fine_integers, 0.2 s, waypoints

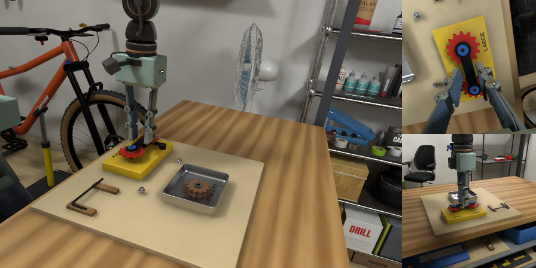R 514 133 86, 0 0 -100, -100 0 0, 28. Base. Camera 825 -412 372, -26 88 -41, 94 33 10
51399,13349,8611,-22208,22182,-45,2773,0,0,0

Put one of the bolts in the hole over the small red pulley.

51392,13347,9729,-22206,22195,-45,2776,-13,1,-1
